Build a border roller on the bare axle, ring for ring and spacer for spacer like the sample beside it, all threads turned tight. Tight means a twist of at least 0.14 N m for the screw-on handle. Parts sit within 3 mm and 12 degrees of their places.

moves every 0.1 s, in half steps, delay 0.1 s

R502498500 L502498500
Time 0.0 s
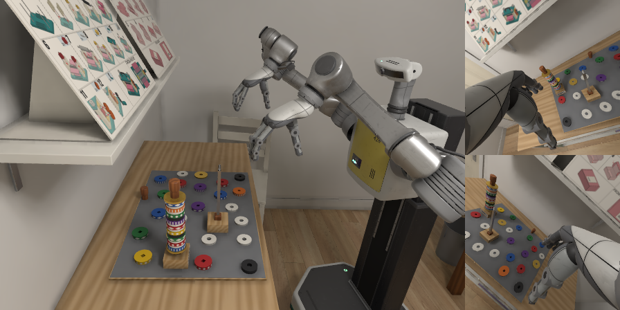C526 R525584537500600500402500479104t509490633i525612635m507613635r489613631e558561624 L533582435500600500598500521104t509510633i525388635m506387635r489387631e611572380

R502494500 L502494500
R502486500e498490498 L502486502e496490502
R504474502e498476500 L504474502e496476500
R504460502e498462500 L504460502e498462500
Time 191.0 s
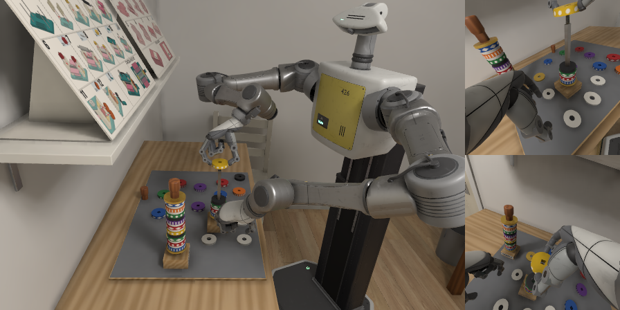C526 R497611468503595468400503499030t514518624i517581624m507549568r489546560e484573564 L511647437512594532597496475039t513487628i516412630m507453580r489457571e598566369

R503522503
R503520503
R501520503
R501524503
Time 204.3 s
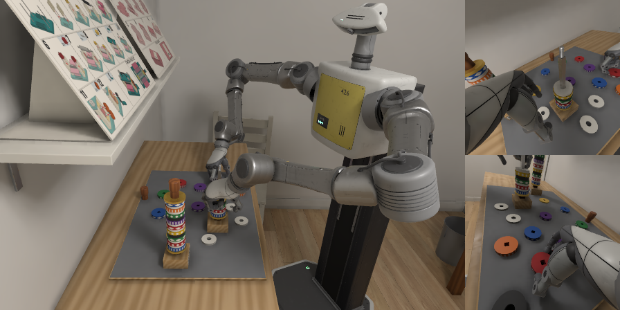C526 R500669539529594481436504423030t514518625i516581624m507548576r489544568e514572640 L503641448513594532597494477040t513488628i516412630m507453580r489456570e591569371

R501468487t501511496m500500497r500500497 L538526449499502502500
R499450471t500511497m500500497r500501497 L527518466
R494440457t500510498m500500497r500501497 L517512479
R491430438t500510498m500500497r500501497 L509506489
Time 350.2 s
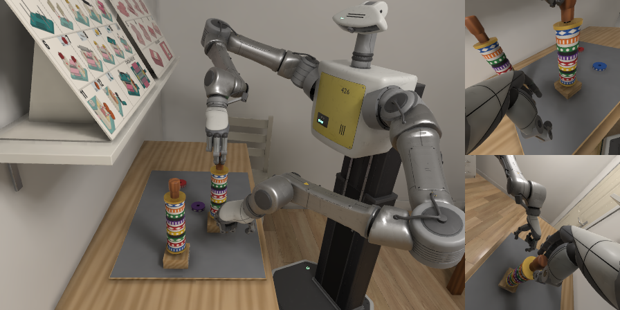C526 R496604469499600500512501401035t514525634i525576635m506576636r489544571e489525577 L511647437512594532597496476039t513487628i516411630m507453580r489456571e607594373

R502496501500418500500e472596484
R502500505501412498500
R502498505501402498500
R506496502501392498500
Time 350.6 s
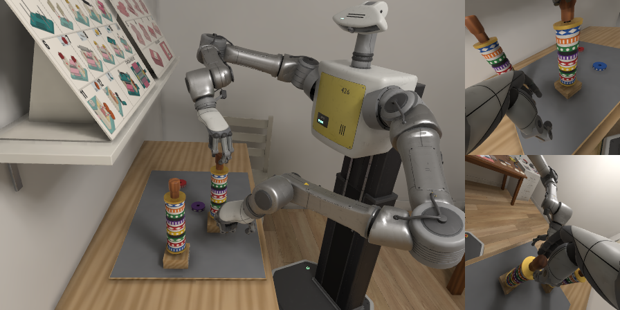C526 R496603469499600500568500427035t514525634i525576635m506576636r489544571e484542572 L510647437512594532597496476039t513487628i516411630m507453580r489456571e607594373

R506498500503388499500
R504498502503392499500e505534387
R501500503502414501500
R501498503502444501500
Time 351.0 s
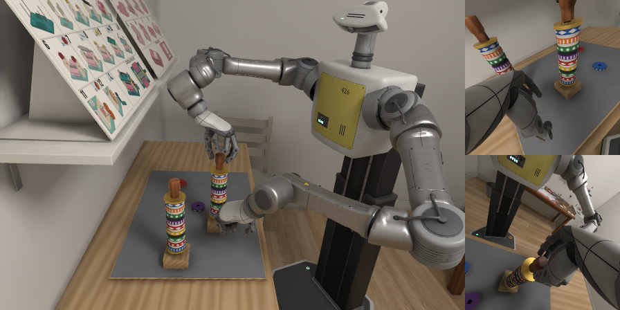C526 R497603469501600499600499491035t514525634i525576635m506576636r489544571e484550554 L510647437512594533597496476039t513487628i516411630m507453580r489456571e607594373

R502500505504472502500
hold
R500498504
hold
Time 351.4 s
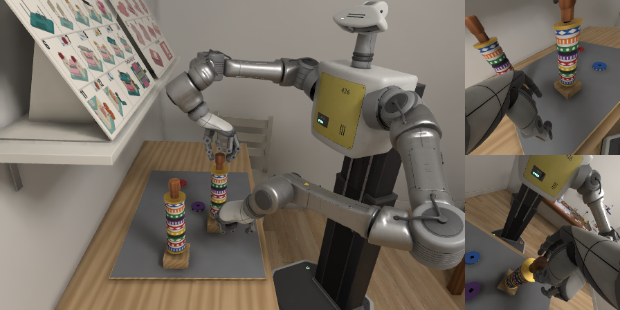C526 R497603469501600500600499503035t514525634i525576635m506576636r489544571e485550549 L511647437512594532597496475039t513487628i516411630m507453580r489456571e607594373

Rt500502500i500498500m501497499
Rt501505500i500495500m501494499
Rt501505500
Rt501505500i500495500m500495500
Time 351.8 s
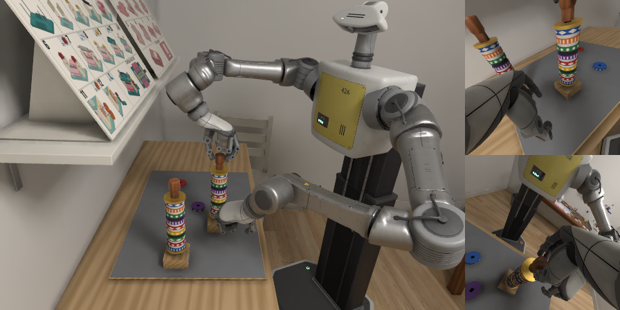C526 R497603469500600500600500503027t515529634i525572635m507572635r489544571e485550549 L511647437512594533597496476039t513487628i516411630m507453580r489456571e607594373

Rt500500499i500495500m500496500
Rt500499500i500495500m499500500
Rt500504499i500499499m500499499
Rt501510498i500499499m500498499r500500499
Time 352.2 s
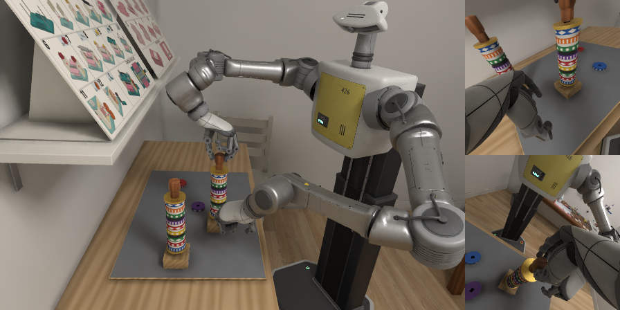C526 R497603469500600501600500503025t515528634i525569636m507570635r489544571e485550549 L511647437512594533597496476039t513487628i516411630m507453580r489456571e607594373

Rt502515497i500497499m500495499r500500497
Rt501510498
R502498505498502499500t501509498r500500497
R503500503500514500500t501509498m500495498r500500497
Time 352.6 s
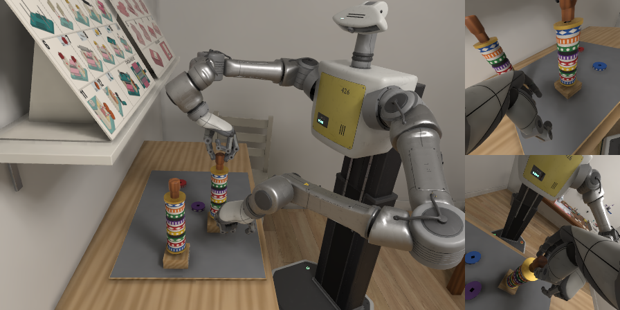C526 R497603469501600500600499503023t515531634i526569636m507570636r489544568e485550550 L510647437512594533597496476039t513487628i516411630m507453580r489456571e607594373

R501500503499534502500t501509498r500500497
R500500504499568502500t501510498r500500497e492486562
R500500504500596500500t501511497i499495498m499495498r500501497
R502500505498610499500t501512497i498494498m499494498r500501497e498466596
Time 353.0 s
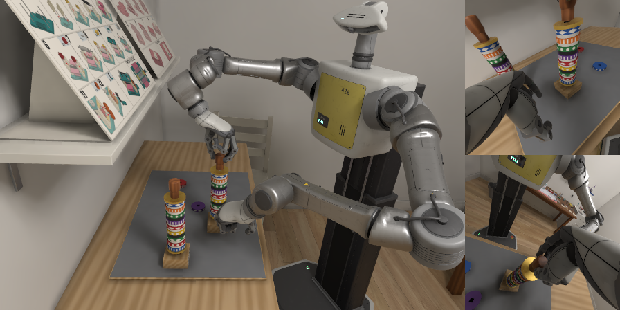C526 R497603469499600501592501460022t515531634i526569635m507570635r489544564e483547561 L511647437512594533597496476039t513487628i516411630m507453580r489456571e607594373

R500500504497612501500t501512497r500501497
R501500503497604501500t501512497r500501498
R501500503498594499500t501512497e518426546
R501500503498586499500t501512497r500502499
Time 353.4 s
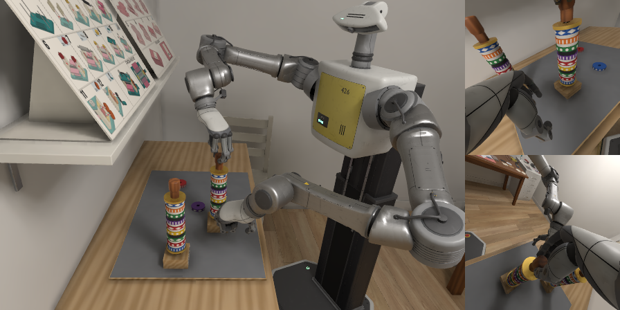C526 R496603469500600502540501408022t515531634i525570635m506569635r489545561e486535576 L511647437512594532597496476039t513487628i516411630m507453580r489456571e608594373

R503500503497580501500e517442516
R505500504497578501500t501512497
R505500504497586501500t501512497
R501500503497600501500t501512497
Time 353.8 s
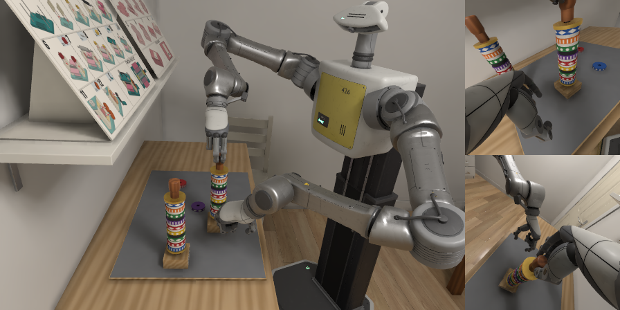C526 R497603469500600501483501401022t515531634i525570635m506569635r489547560e487529579 L511647437512594533597496476039t513487628i516411630m507453580r489456571e607594373

R500500500497610501500t501512497e489526452
R501500498499612502500t501512497
R503498499501614503500t501512497
R502498501501614503500t501512497e509484389
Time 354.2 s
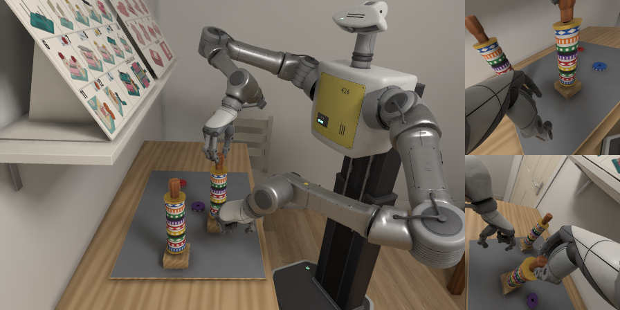C526 R497603469501600500418501443022t515531634i525570635m506569635r489547560e486532566 L510647437512594532597496476039t513487628i516411630m507453580r489456571e607594373

R501498503501598503500t500512497
R501498503503570503500t500512497
R500498504504540502500t500512497
R500498504502518501500t500512497
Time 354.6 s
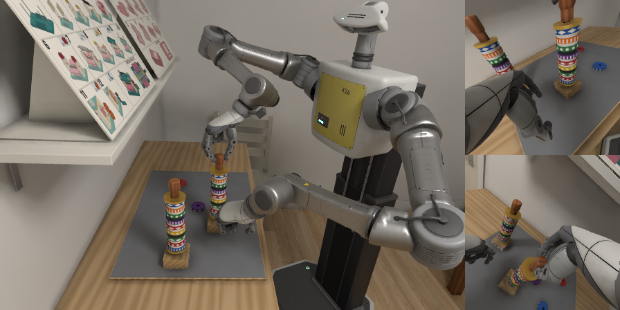C526 R497603469500600500400500493022t515531634i525570635m506569635r489547560e488530551 L511647437512594533597496476039t513487628i516411630m507453580r489456571e607594373

Rt500512497
Rt500512497
Rt500512497
Rt500506499i500497499m500497499
Rt500499500i500499500m500499500
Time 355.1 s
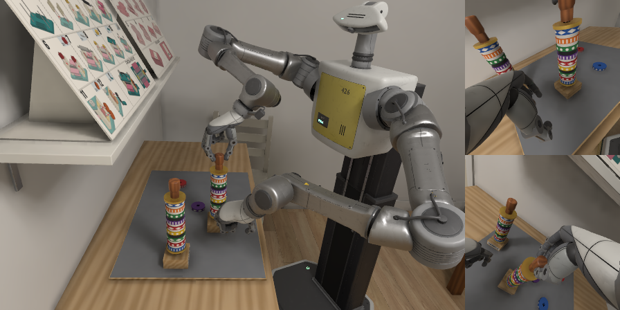C526 R496603469500600500400500495023t515531634i526570635m506569635r489547560e488530550 L511647437512594533597496476039t513487628i516411630m507453580r489456571e607594373

Ri500501500m500501500
hold
Rt500500499i500502500m500502500
Rt500499500m500502500
Rt499496500i500505500m500505500
Ri500504500r500498505
Rt499497500
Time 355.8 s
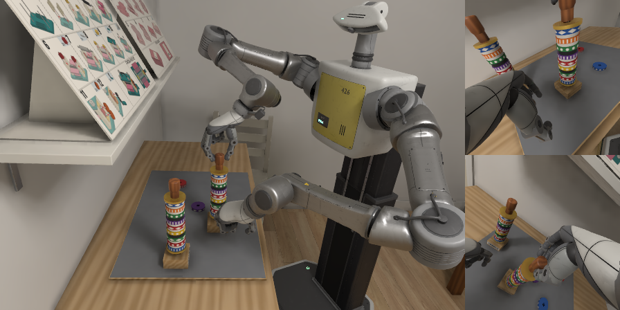C526 R496603469500600500400500495031t515527634i526574635m506574635r489547560e488530550 L511647437512594533597496476039t513487628i516411630m507453580r489456571e607594373

Rt500499500i500501500r500499506
R503498503500492500500r500499506
R503498503500476500500r500499505
R500498504500450500500r500499504
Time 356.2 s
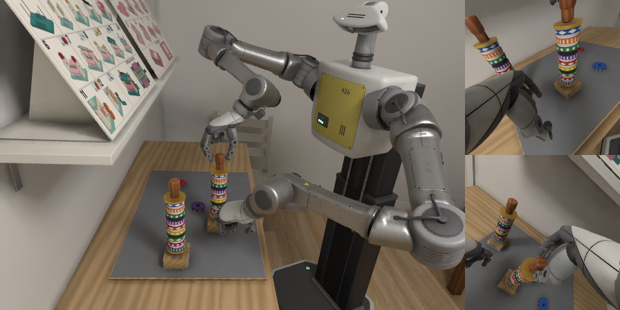C526 R497603469500600500400500491034t514525634i526576635m506576635r489545569e488530552 L511647437512594533597496476039t513487628i516411630m507453580r489456571e607594373

R500498504500418500500r500499502e486512581
R500500504498396499500
R500500504498388499500e494514605
R502498505498386499500
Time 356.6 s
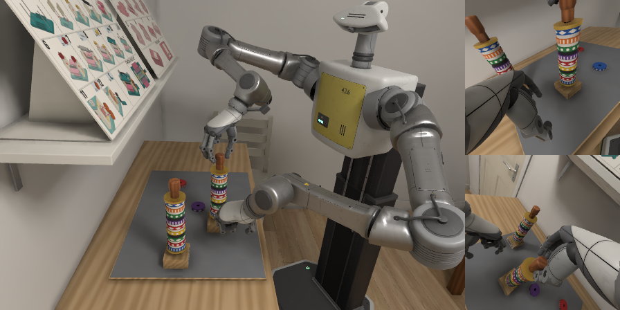C526 R497604469500600501423501436035t514525634i526576635m506576635r489543571e486532570 L510647437512594533597496476039t513487628i516411630m507453580r489456571e607594373

R503498503498386499500
R501498503499396497500m501500500e514458534
R499496502497412497500
R498494499496426498500
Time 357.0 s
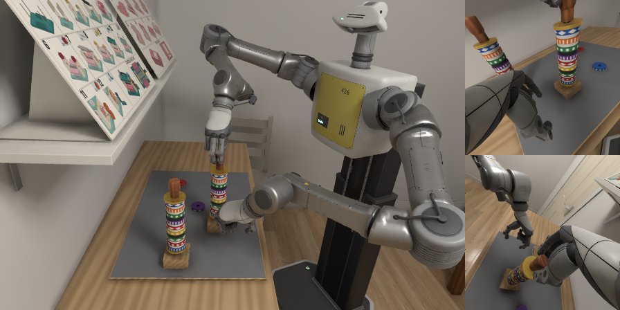C526 R497604469500600502489502401035t514525634i526576635m507576635r489543571e488525578 L510647437512594532597496476039t513487628i516411630m507453580r489456571e607594373

R500496500498428499500e495512487
R502498501500422500500e474582489
R503498503500414500500e469612481
R500498504501406498500
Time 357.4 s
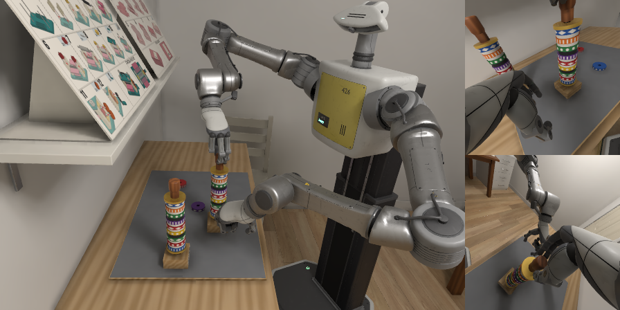C526 R497604469499600500543501409035t514525634i526576635m507576635r489543571e485536575 L511647437512594532597496476039t513487628i516411630m507453580r489456571e607594373

R503498503501396498500
R506498502501388498500e493556400
R506498502501386498500
R504498502502406501500
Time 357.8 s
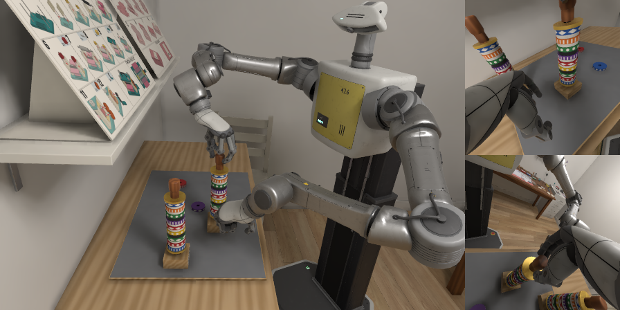C526 R497603469500600499593500463035t514525634i526576635m507576635r489543571e484548559 L510647437512594532597496476039t513487628i516411630m507453580r489456571e607594373

R501500503502436501500e509512426
R500500504504464502500
hold
hold
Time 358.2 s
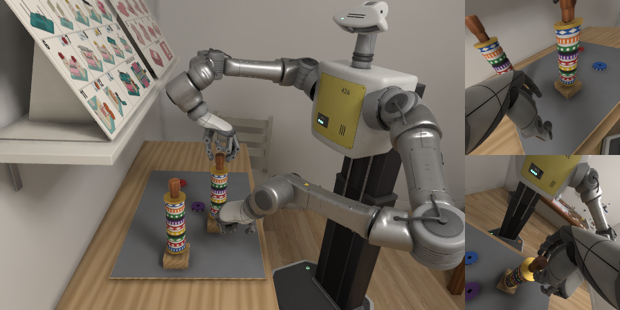C526 R497603469501600499600499503035t514525634i526576635m507576635r489543571e485549550 L511647437512594533597496476039t513487628i516411630m507453580r489456571e607594373

R500498504
Rt500501500m500499500
Rt501504500i500496500m500496500
Rt501505500i500495500m500495500
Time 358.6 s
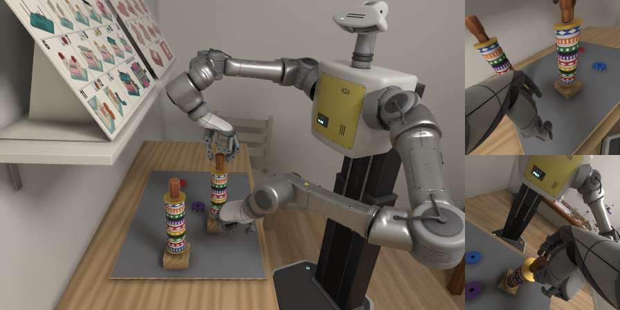C526 R497603469500600500600500503032t515526634i526575635m507574635r489543571e485549549 L510647437512594533597496476039t513487628i516411630m507453580r489456571e607594373

Rt501505500i500495500m500495500
Rt501504500i500495500m500495500
Rt500499500i500495500m500499500
Ri500495500
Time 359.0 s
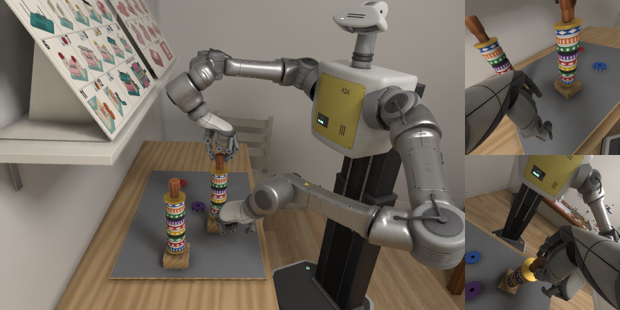C526 R497603469500600500600500503025t515529634i526569636m507570636r489543571e485549549 L511647437512594533597496476039t513487628i516411630m507453580r489456571e607594373

Rt500504499i500499500m500497499
Rt501511498i499499499m499495498r500500498
Rt501511498r500500497
Rt501510498i499497499r500500497
R501500503500510500500t501509498i500496499r500500497
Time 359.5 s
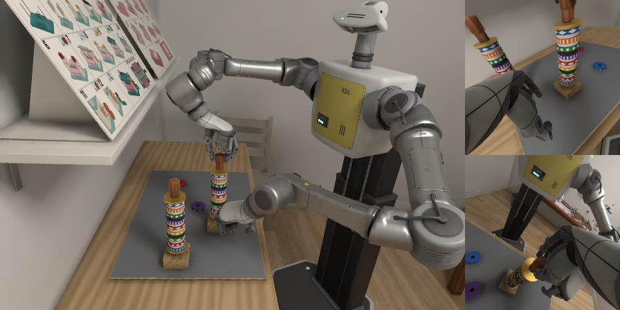C526 R497603469500600500600500503023t515530634i525569635m506570635r489543569e485549549 L510647437512594533597496476039t513487628i516411630m507453580r489456571e607594373

R501500503500528500500t501509498i500495499r500500497
R500500504500558500500t500509498m500495499r500500497
R500500504499588502500t501510497m500494498r500500497e492482583
R500500504497606501500t501512497i499495498r500501497
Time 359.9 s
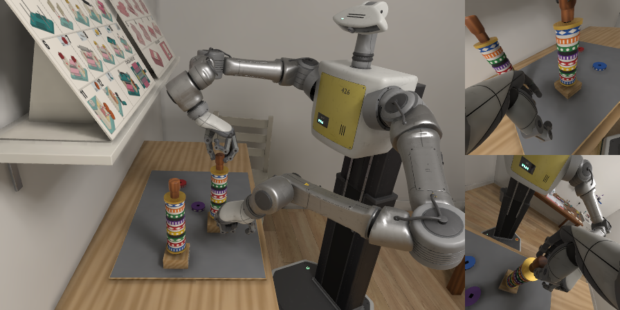C526 R497603469500600501597500474022t515531634i526569635m506569635r489543565e484547560 L511647437512594533597496475039t513487628i516411630m507453580r489456571e607594373

R502500505497612501500t501513497i498494498m500494498r500501497e504454597
R503500503498606499500t501512497r500501497
R501500503498596499500t500512497r500501498e517424552
R499500502497588501500t500512497
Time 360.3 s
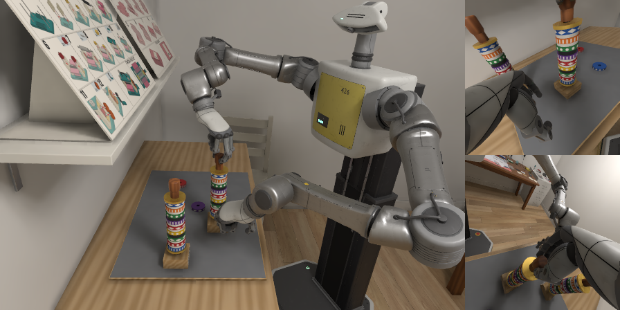C526 R497604469500600501552501415022t515531634i525569635m506569635r489545562e485535575 L511647437512594533597496476039t513487628i516411630m507453580r489456571e607594373

R501498503497582501500t500512497r500502499e520432519
R505500504497578501500t500512497
R505500504498578499500t500512497e499508508
R503500503497592501500t500512497
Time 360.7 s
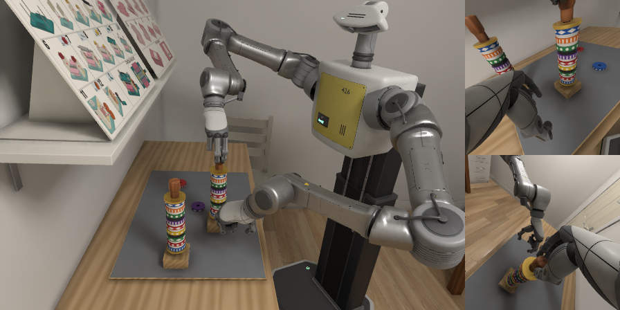C526 R497604469500600501496501400022t515531634i525569635m506569635r489547560e488527578 L511647437512594533597496476039t513487628i516411630m507453580r489456571e607594373

R502500501499606502500t500512497
R500498500499612502500t500512497e490520433
R500498500499612502500t500512497
R502498501499614502500t500512497e506486395
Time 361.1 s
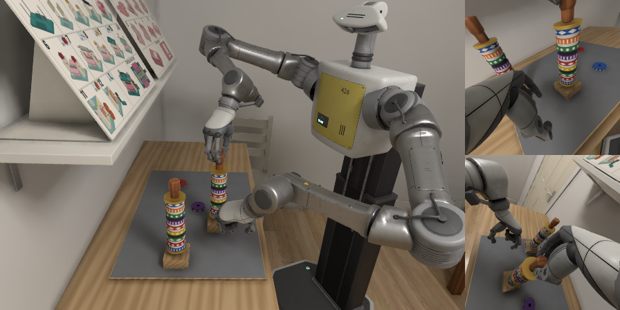C526 R496604469501600500429501429022t515531634i525569635m506569635r489547560e486531568 L510647437512594532597496476039t513487628i516411630m507453580r489456571e607594373

R502498501501606503500t500512497
R501498503503582503500t500512497
R503498503503552503500t499512497
R502498505502526501500t499512497
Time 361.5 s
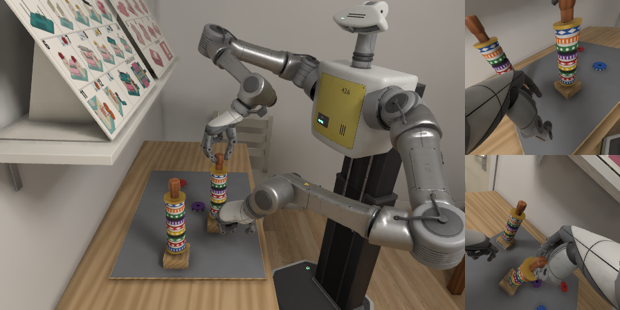C526 R496604469501600499401501488022t515531634i525569635m506569635r489547560e488529551 L511647437512594533597496475039t513487628i516411630m507453580r489456571e607594373

R500498504t499512497
R500498504502502501500t499512497
Rt499512497
Rt499512497
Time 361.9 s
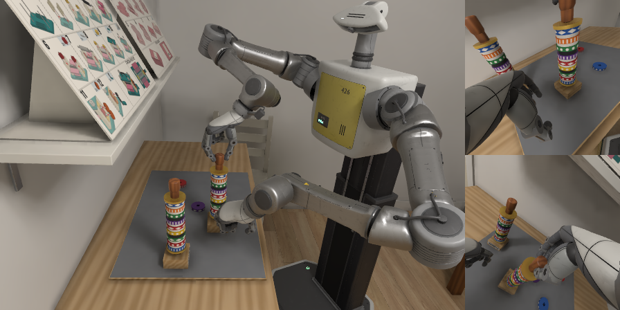C526 R496604469500600500400500495022t515531634i525569635m507569635r489547560e489529550 L510647437512594532597496475039t513487628i516411630m507453580r489456571e607594373

Rt499509498i499496499m500496499
R501498503t500503500i500499500m500499500
Rt500499500i500501500m500501500
hold
Rt500499500i500501500m500501500
Ri500501500m500501500
Rt500497500i500503500m500504500
Rt499496499i500505500m500506500r500498503
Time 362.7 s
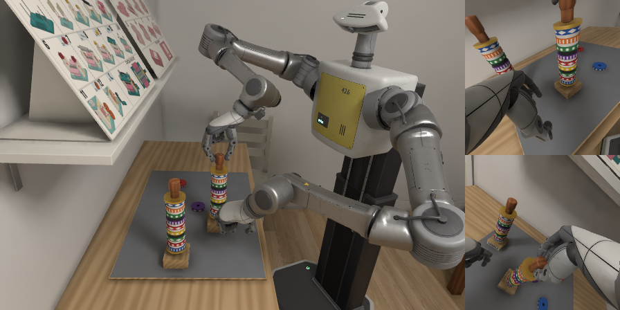C526 R496603469500600500400500495027t515528635i526571635m507571636r489547560e489529550 L511647437512594533597496476039t513487628i516411630m507453580r489456571e607594373

Rr500497507
Rt500499500i500503500r500497507
R501498503500496500500r500499506
R503498503500482500500r500500504
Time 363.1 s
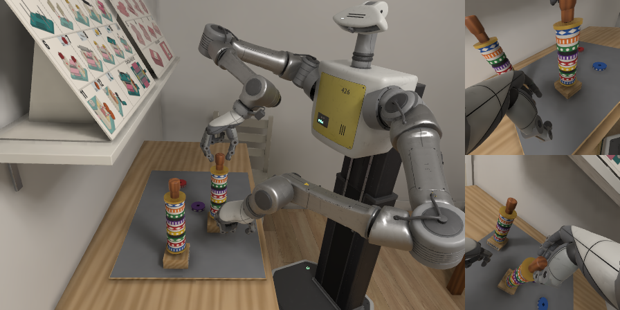C526 R496603469500600500400500495035t514524634i526576635m507576636r489543567e489529550 L510647437512594533597496476039t513487628i516411630m507453580r489456571e607594373

R503498503500464500500r500500503e493502534
R500500504498438499500
R500498504498416499500r500500501e487516585
R500498504498406499500
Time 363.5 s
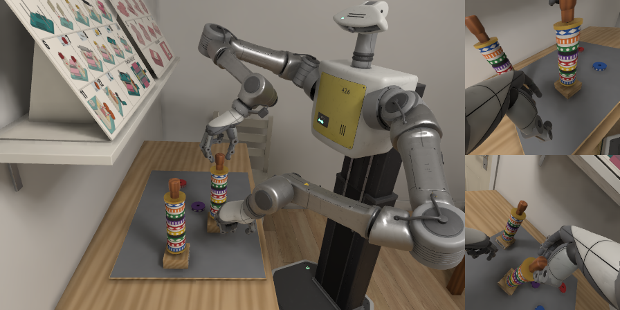C526 R497604469500600501407500463035t514525634i526576635m507576636r489543571e487530561 L511647437512594533597496476039t513487628i516411630m507453580r489456571e607594373

R500498504498408499500e496512585
R501498503498428499500
R501496503498450499500
R502496501498476499500
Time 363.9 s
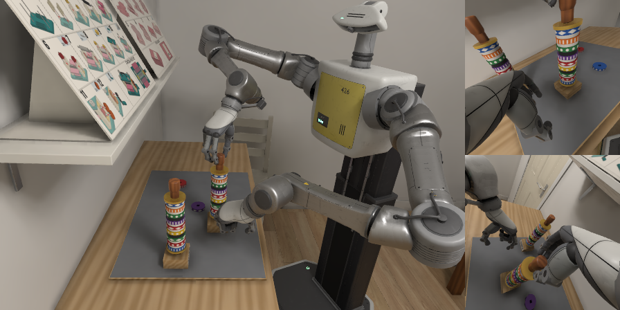C526 R497604469500600501443501418035t514525634i526576635m507576636r489543571e486531574 L510647437512594532597496476039t513487628i516411630m507453580r489456571e607594373

hold
R502498501498500499500
hold
Rt500503500i500498500m500497500
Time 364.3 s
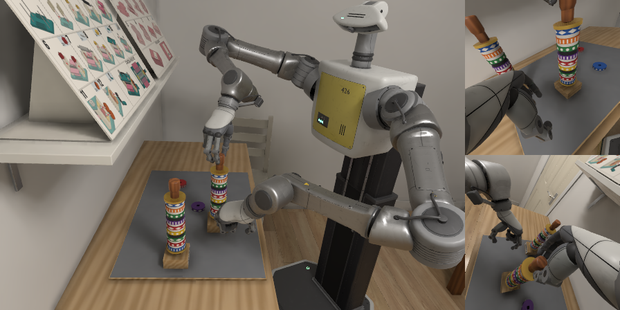C526 R496603469500600500448500414035t514525634i526576635m507576636r489543571e486532575 L511647437512594533597496476039t513487628i516411630m507453580r489456571e607594373

Rt501505500i500495500m500494500
R504500502t501505500
Rt501505500i500495500m500494500
Rt500499500i500495500m500494500
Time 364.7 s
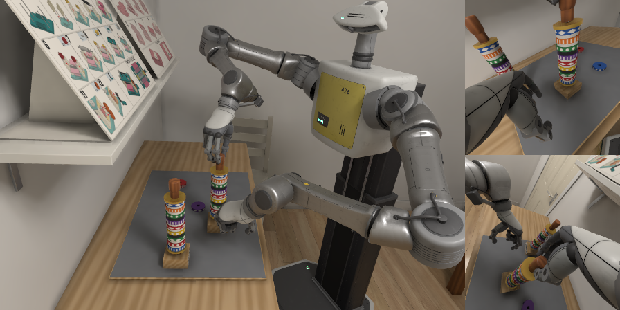C526 R497604469500600500448500414025t515529634i526571635m507570636r489543571e486532575 L510647437512594532597496476039t513487628i516411630m507453580r489456571e607594373

Rt500499500i500495500m500497500
Rt500502499i500499500m500498499
Rt502520495i499494498m500493497r500500499
Rt504534488i498487495m499486493r500500497
Rt505541482i497481492m499481490
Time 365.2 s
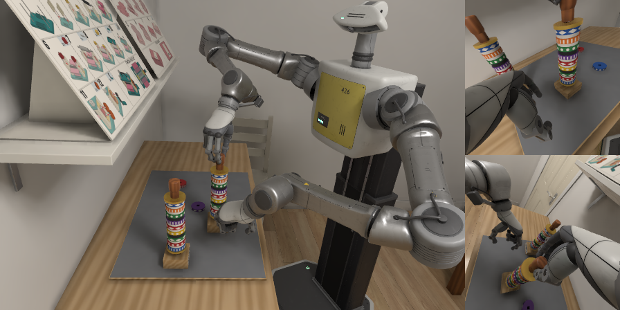C526 R497604469500600500448500414022t515530634i526568635m507568636r489544571e486532575 L510647437512594533597496476039t513487628i516411630m507453580r489456571e607594373

Rt505539482m499480490r500500497
Rt505539483i497481493r500500497
Rt504539483r500500497
Rt504539483r500500497
